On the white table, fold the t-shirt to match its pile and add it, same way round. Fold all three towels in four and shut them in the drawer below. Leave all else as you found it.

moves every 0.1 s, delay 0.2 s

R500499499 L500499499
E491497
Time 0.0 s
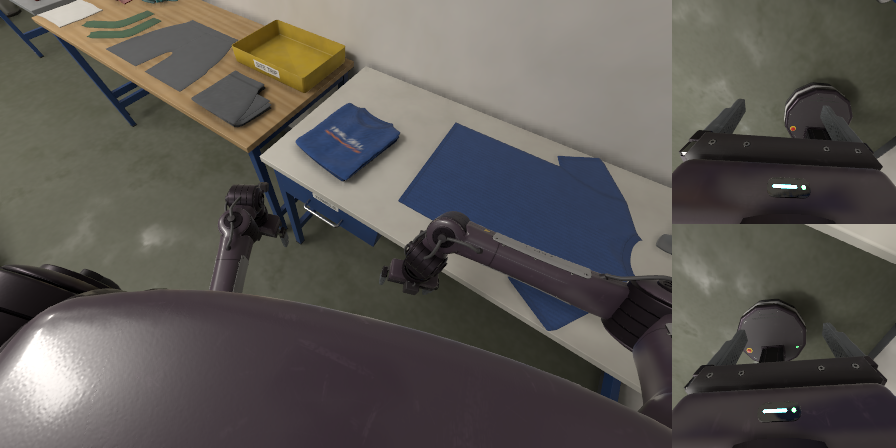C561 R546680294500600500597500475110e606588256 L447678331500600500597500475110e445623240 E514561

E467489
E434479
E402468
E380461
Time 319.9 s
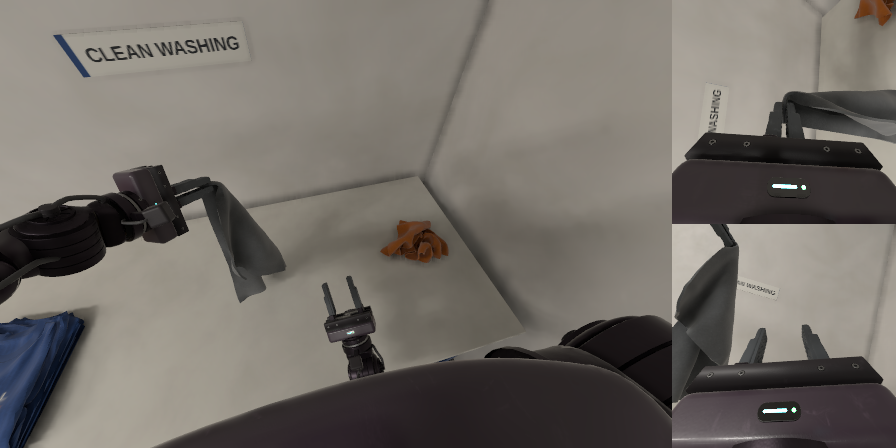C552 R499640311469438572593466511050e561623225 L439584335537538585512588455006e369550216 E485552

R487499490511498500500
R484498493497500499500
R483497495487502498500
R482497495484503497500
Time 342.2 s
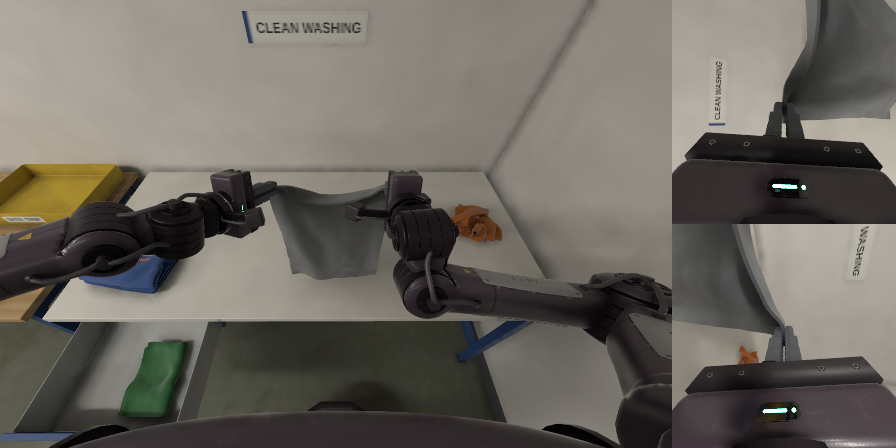C550 R528592347500542591500409542003e601588277 L467592347542538582500591458006e371552252 E500550

hold
hold
hold
hold
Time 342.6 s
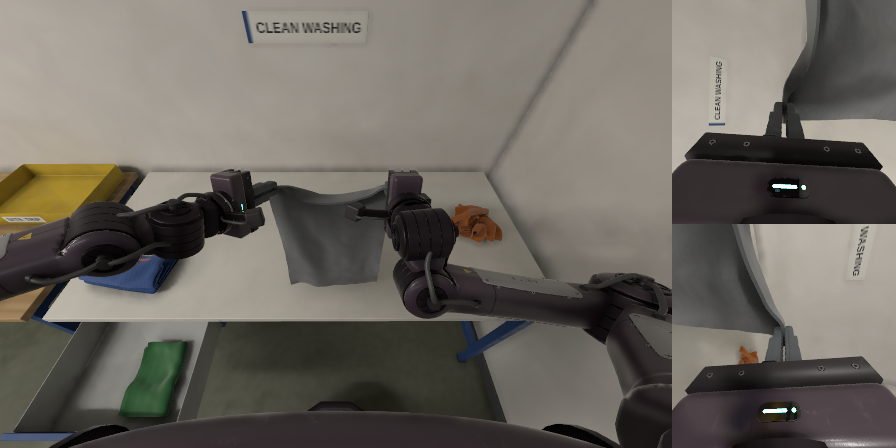C550 R528592347500542591500409542003e601588277 L467592347542538582500591458006e371552252 E500550

hold
hold
hold
R500506501 L500506502
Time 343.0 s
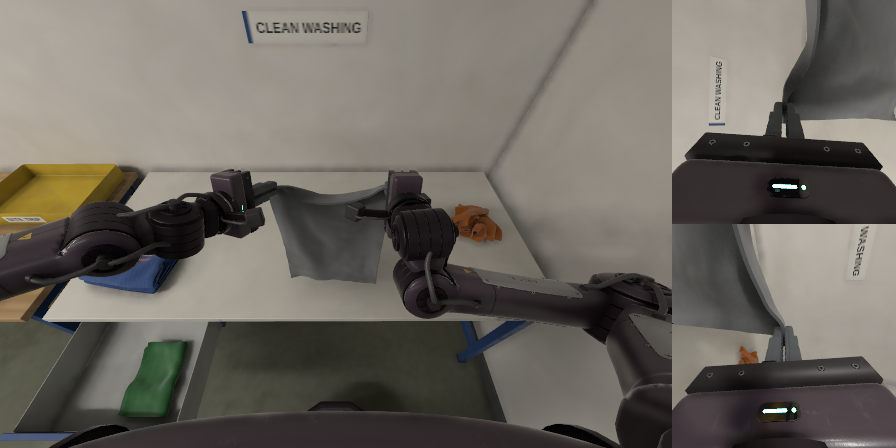C550 R528592347500542591500409542003e601588277 L467592347542538582500591458006e371552252 E500550

R500513504e485544474 L499513505499500500500
R502516505499501500500e483546467 L498516507
R503515506e482538468 L499515507
R502515506 L499515506499500500500
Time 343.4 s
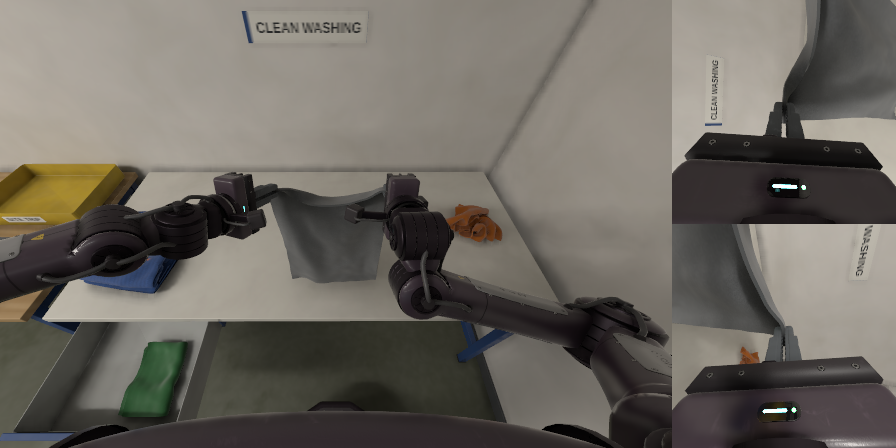C550 R528596349500543590501410543003e596602268 L466596350542539582500590457006e371553254 E500550

R501515506500500500500 L499515507
R501513512499500500500 L499513514499500500500
R501511519499500500500 L501512520
R501511522499500500500 L501510523498500501500
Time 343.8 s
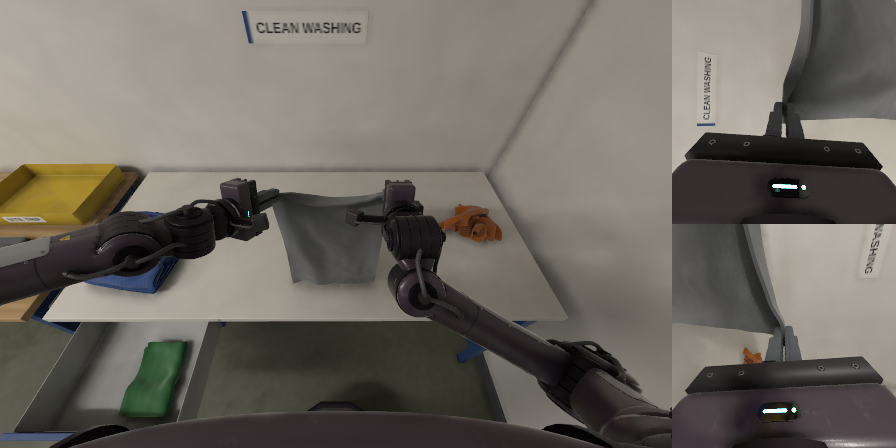C550 R529603354500544590500410544003e589613257 L466603355543540581500590456006e373555258 E500550

R500511522498500500500 L500510522
R500509522 L501510522498500500500
R500509521499500500500 L501511521
R500510521498500500500e475507502 L501509521499500500500e511500519
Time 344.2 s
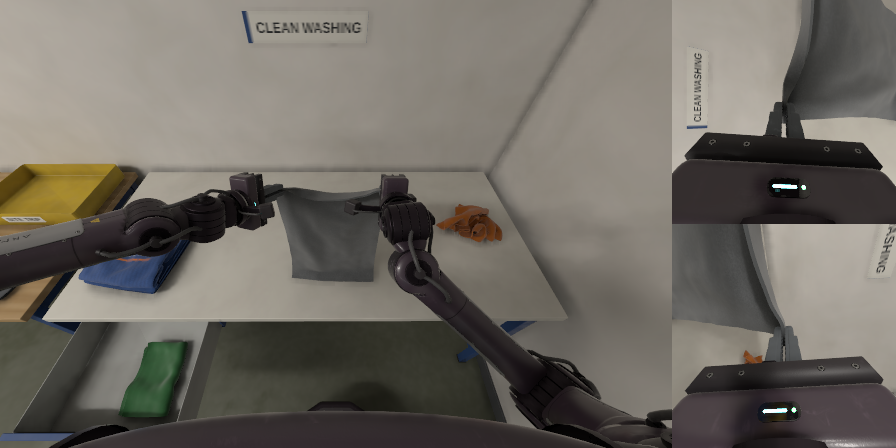C550 R529608364501547588500412547003e580618254 L466609365542543580500588453006e377556265 E500550

R501510521e475506504 L500509521498500500500
R501510521499499500500e480503506 L500509522498500500500
R500510521498499500500 L501511522498500500500
R501511520 L501512520
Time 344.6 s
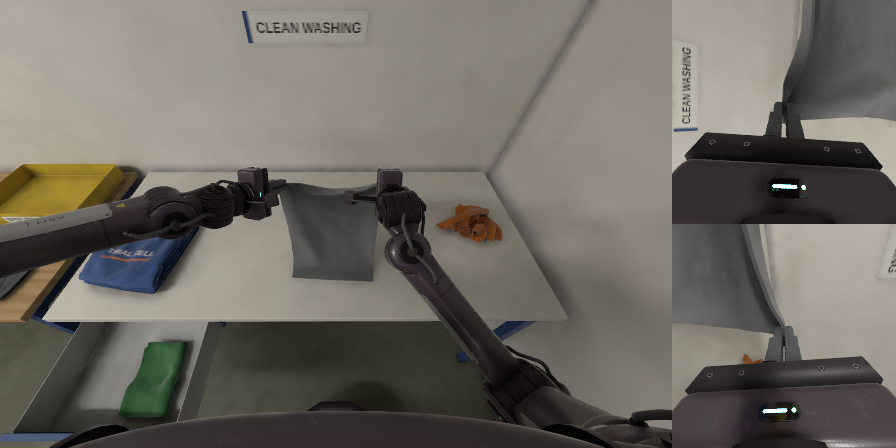C550 R529614376500550587500413550003e571621256 L466614376543545578500587450006e381556273 E500550

R501513518498500500500 L501513517498500500500
R501513516498500500500 L501513516498500500500
R500513516498500500500 L500513516498500500500
R501513516498500500500 L500514516498500500500
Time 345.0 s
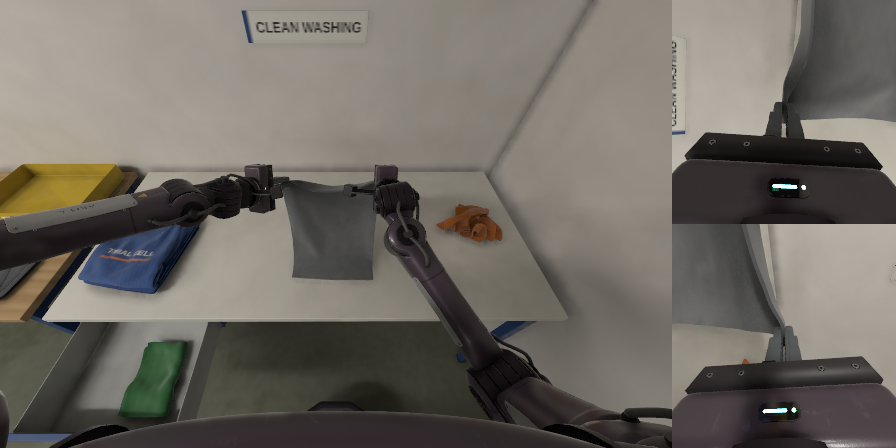C550 R529620383500552585500415552003e566620259 L466619384543547577500585448006e386559279 E500550

R501513516498500501500 L501514516498500500500
R501514516498500500500 L501514517498499501500
R501512515498500500500 L501512516498499501500e517503515
R501508509 L501507508
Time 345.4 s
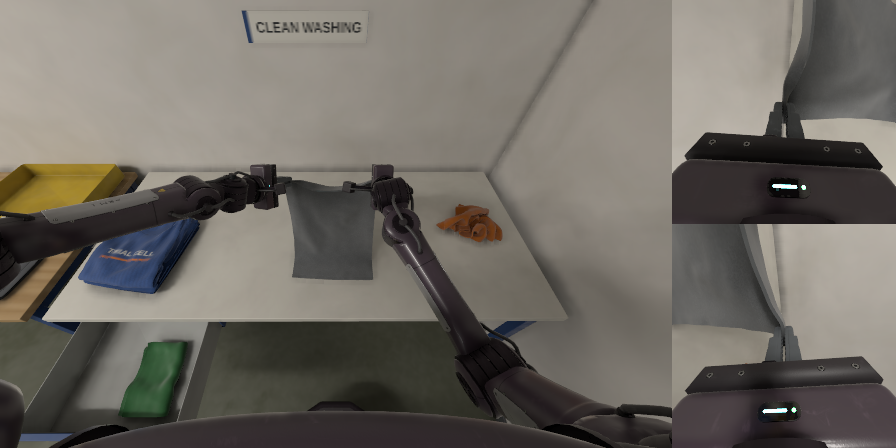C550 R529627392501555583500417555003e562618264 L466627393542550575500583445006e392562284 E500550

hold
R501498497 L500498497500500500500
hold
hold
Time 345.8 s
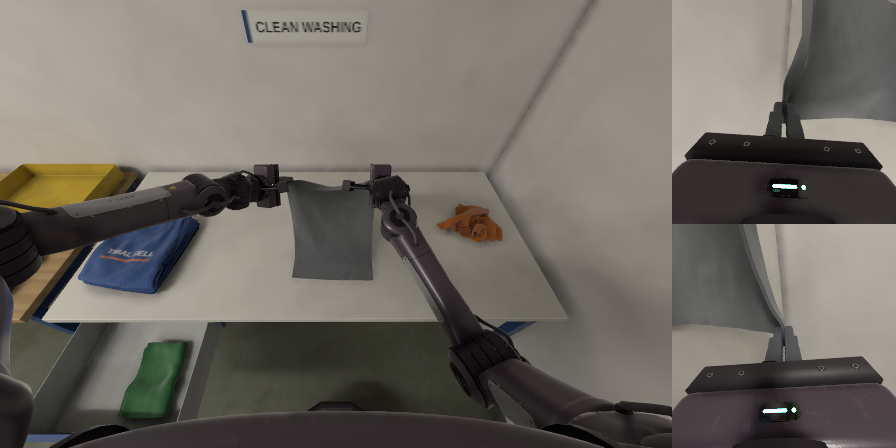C550 R529628394500556583500417556003e561617265 L466628394542551575500583444006e394562286 E500550

hold
R502500501 L501500500
R503500501
hold
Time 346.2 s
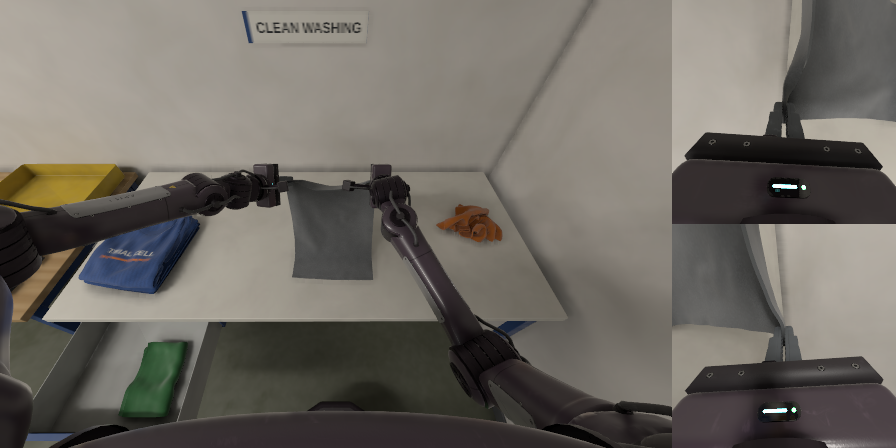C550 R529628394500556583500417556003e560617265 L466628394542551575500583444006e394562286 E500550

hold
hold
hold
hold
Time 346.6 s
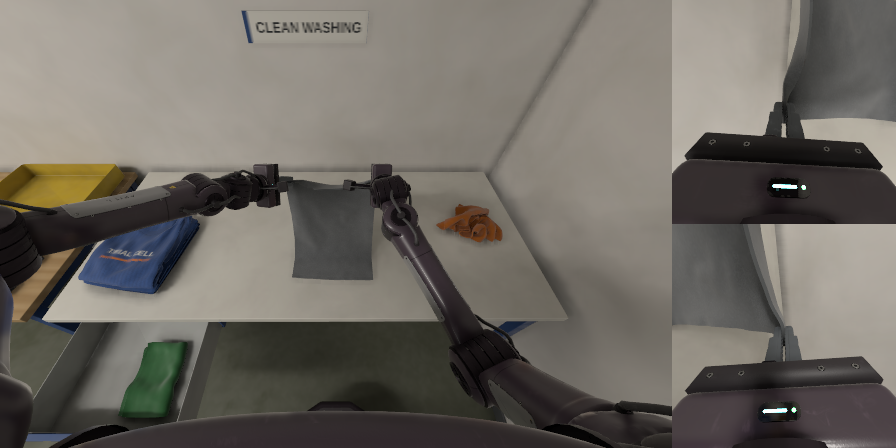C550 R530628394500556583500417556003e561617266 L466628394542551575500583444006e394562286 E500550

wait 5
R501499498
R501499497 L501499498
R501499496 L501499496 B502500500
R501499495 L501499495 B504500500
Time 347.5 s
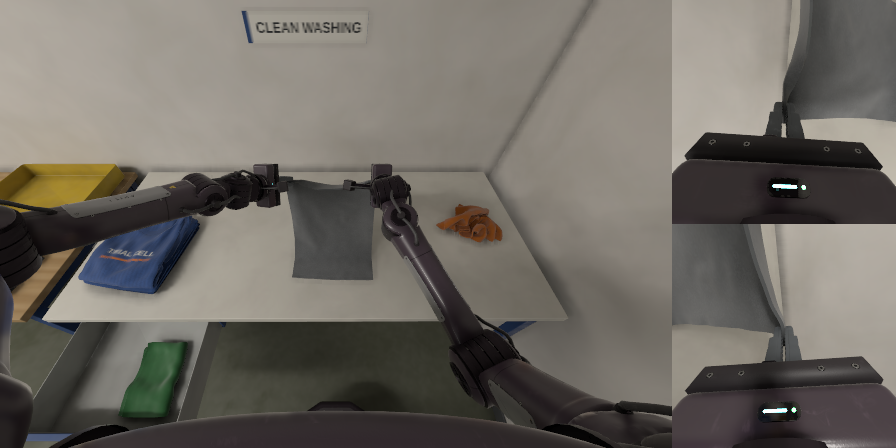C550 R530628394500556583500417556003e561617265 L466628394542551575500583444006e394562286 E500550

R501499495 L501499495 B505500500
R501500494 L501500494 B505500500
R501499492 L501499492 B506500500
R502499491 L501499490 B508500500
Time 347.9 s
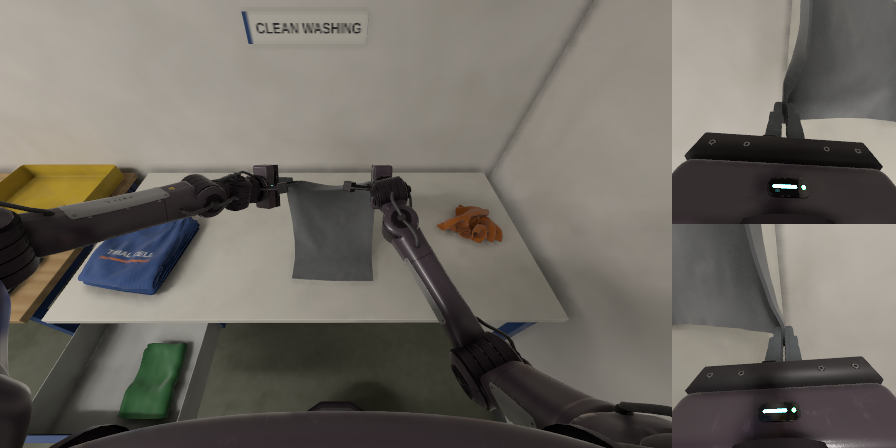C550 R530628392500556583500417556003e561618264 L466629392542551575500583444006e393562285 E500550

R502499490 L501498489 B509500500
R501500489 L501499489 B510500500
R501499488 L502499488 B511501500
R501499487e500504493 L501500487 B512501500
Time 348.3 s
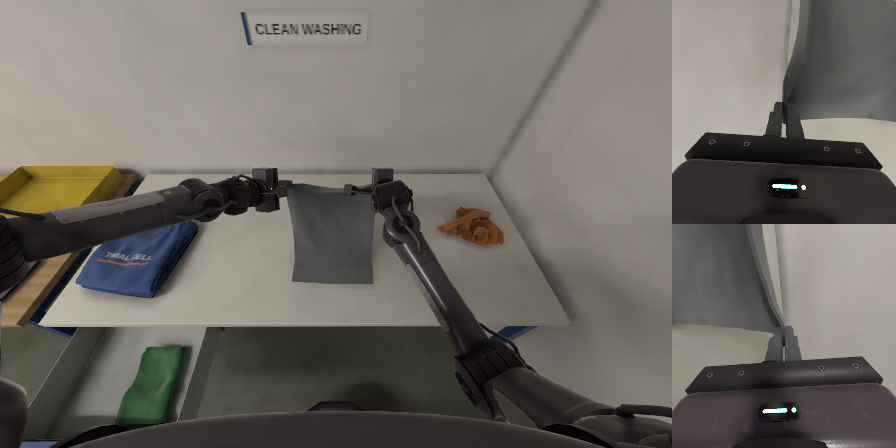C550 R530628389500556583500417556003e563619262 L466628389542551575500583444006e391562284 E500550

R501500487 L501500487 B513500500
R501499486 L501499486 B513500501
R502499485 L502498485 B514500501
R502499484 L502499484 B515500500
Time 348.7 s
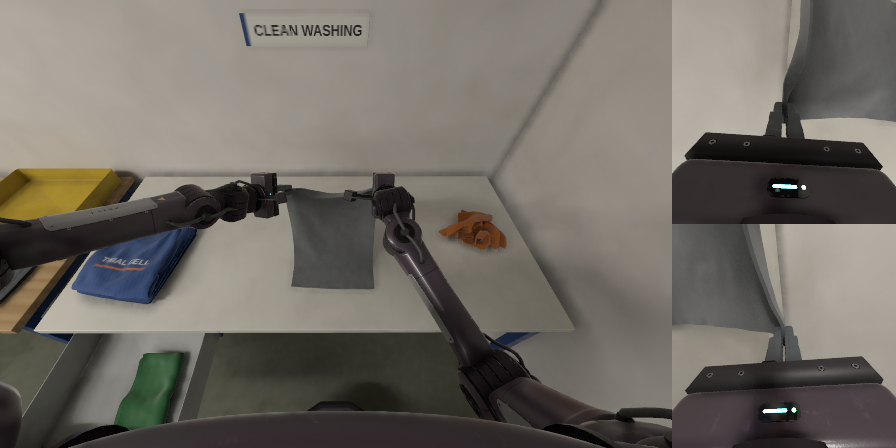C550 R530628383500556583500417556003e565621257 L466628383542551575500583444006e388561280 E500550

R501500483 L501499484 B515500500
R502500484 L502499484e496497496 B515501500
R501499483 L501499483 B516501500
R501499483 L501499482 B516500500
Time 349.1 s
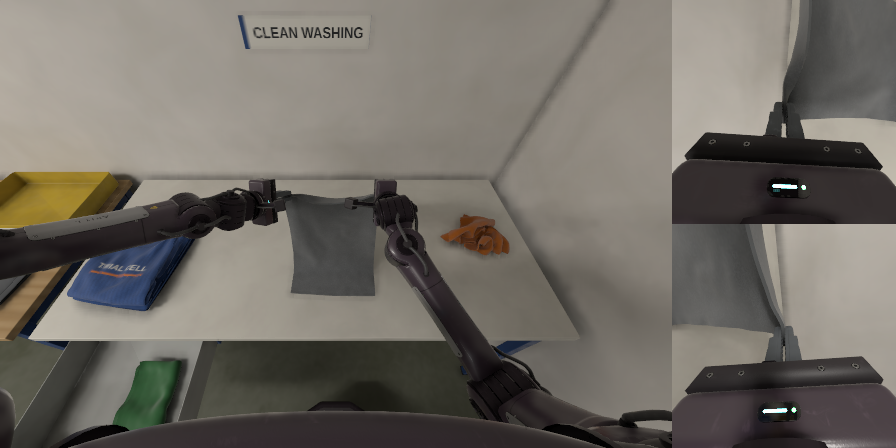C550 R530628376500556583500417556003e568622253 L466628377542551575500583444006e385561277 E500550

R501500483 L501500482 B517500500
R502499483 L502499482 B517500500
R502499482 L502499483 B517500500
R501499482 L501499483 B516500500
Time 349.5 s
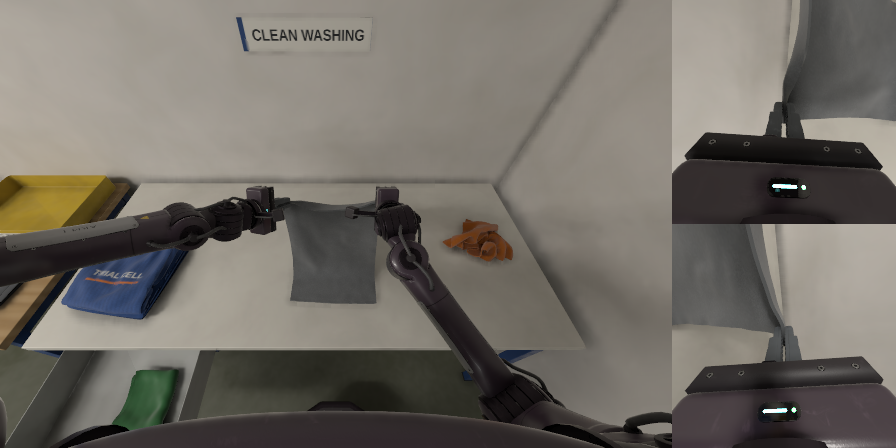C550 R530628370500556583500417556003e572623249 L466628370542551575500583444006e382561274 E500550

R501499483e505500492 L501499482 B516501500
R501499483e504500492 L501499482 B516501500
R501499483e506500493 L501499483 B516500500
R501500484e507499494 L501500484 B516500501
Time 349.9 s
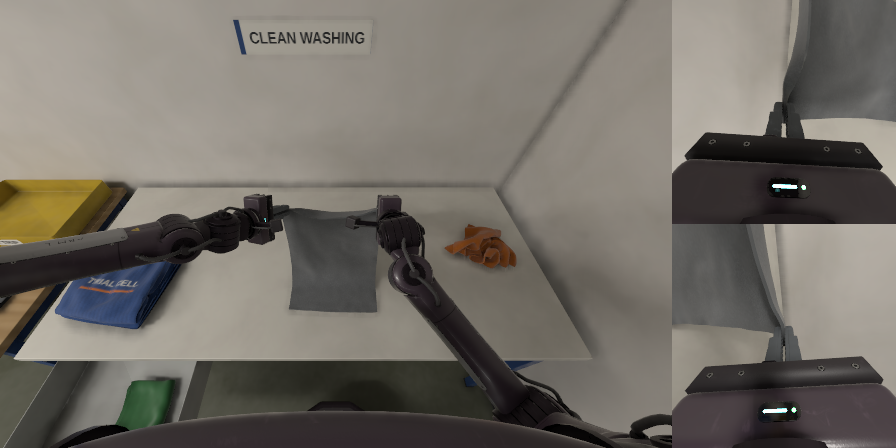C550 R530628362500556583500417556003e575623244 L466628362542551575500583444006e379561269 E500550

R502500484e507499495 L502500484 B516500501
R502500484 L502499485 B515500500
R501500485 L502499486 B513500500
R501499486 L501499486 B513501500
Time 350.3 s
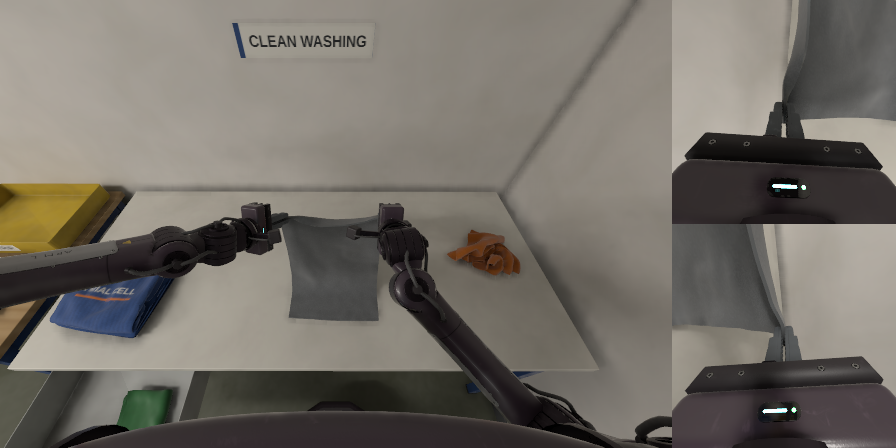C550 R530628356500556583500417556003e580622241 L466628356542551575500583444006e377561267 E500550

R500499486 L501499485 B512501500
R501499487 L500499487 B512500500
R501499489 L501499489 B511500500
R502500490 L502499490 B510500500
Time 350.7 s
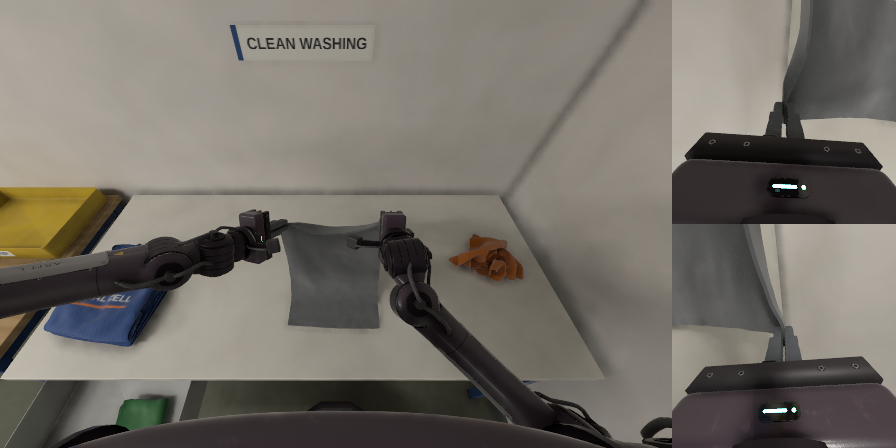C550 R530628351500556583500417556003e583621239 L467628351542551575500583444006e376561264 E500550

R501500491 L502500491 B508500500
R500499491 L501500491 B507500500
R501499492 L501499491 B506500500
R500499493 L500498493 B505500500
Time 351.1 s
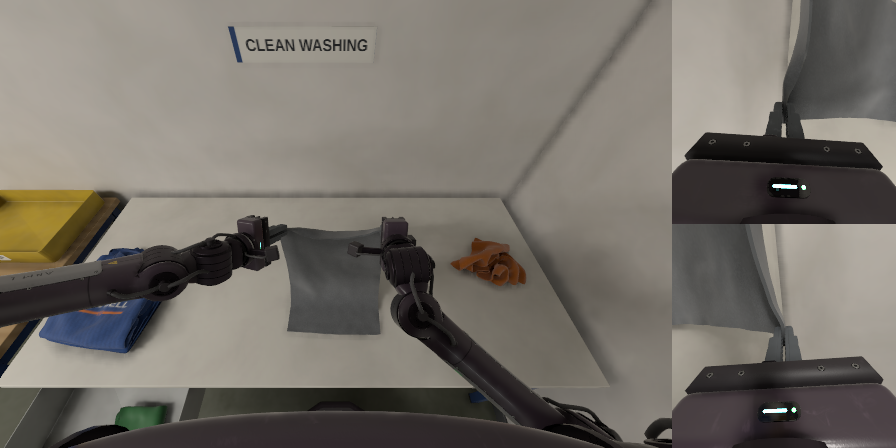C550 R530628346500556583500417556003e585620238 L467628347542551575500583444006e375561261 E500550

R500499494 L500499496 B504500500
R501499496 L501499497 B503500500
L501499497
hold
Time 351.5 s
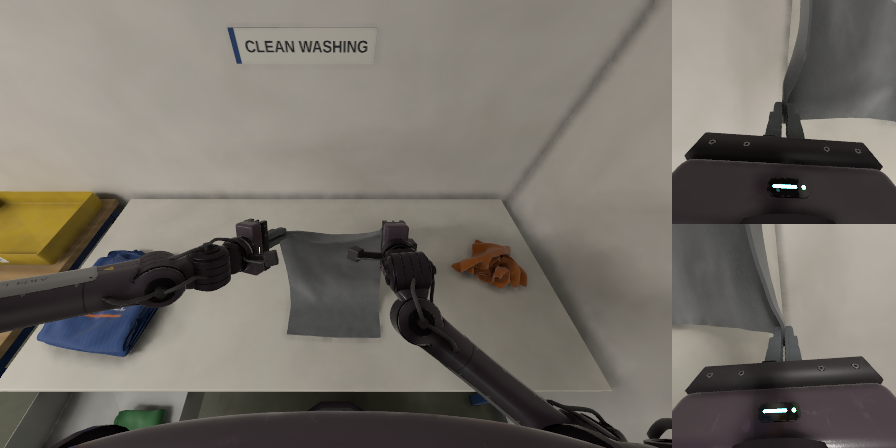C550 R530628344500556583500417556003e587620238 L467628345542551575500583444006e374561260 E500550

L501499498
hold
hold
hold
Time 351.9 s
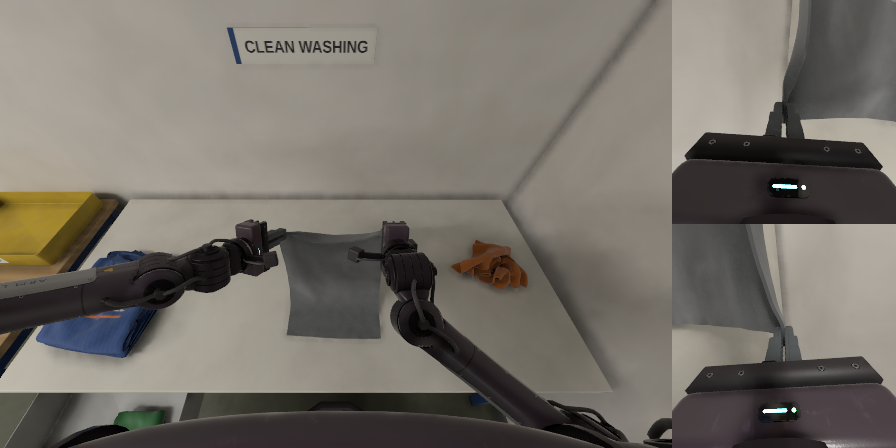C550 R531628344500556583500417556003e587620238 L467628345542551575500583444006e374561260 E500550

hold
hold
hold
hold
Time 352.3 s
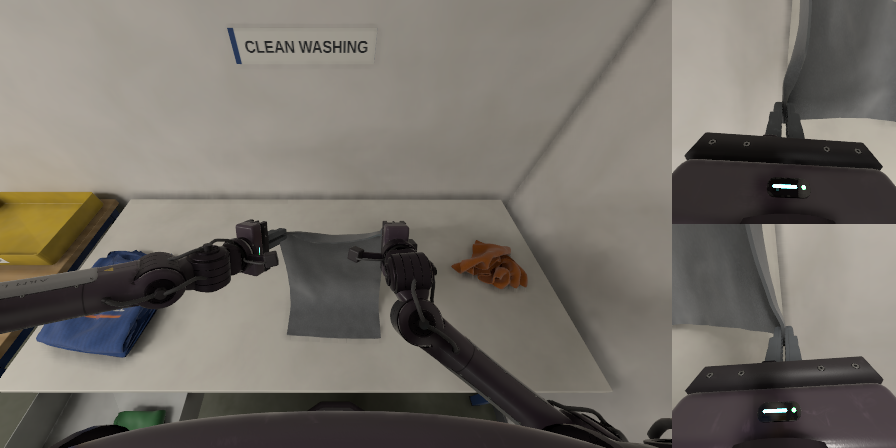C550 R531628344500556583500417556003e587620238 L467628345542551575500583444006e374561260 E500550

hold
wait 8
R500501500 L501500500
R500507507498500500500 L501507508497500500500
R500515514495500500500 L501515516495500500500
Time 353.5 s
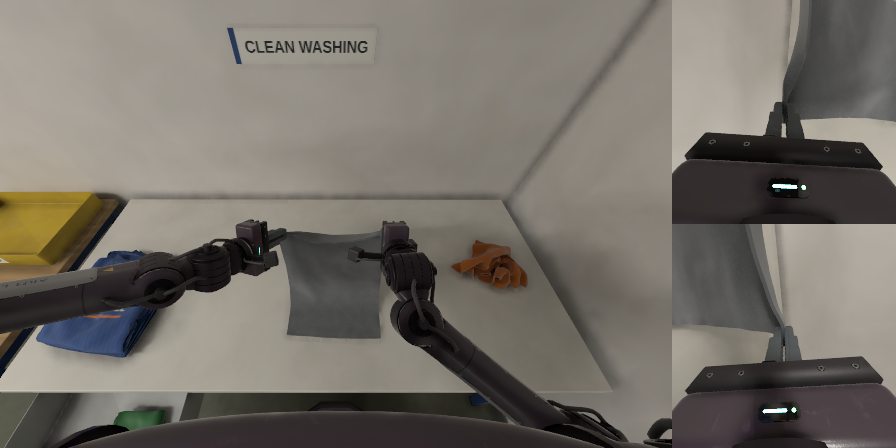C550 R531628345500556583500417556003e586620238 L467628345542551575500583444006e374561260 E500550

R500519518494500500500 L501519521494500500500
R500519519494500500500 L500520520494500500500
R500518518494500500500 L500518520494500500500
R500517516494500500500 L501518518494500500500
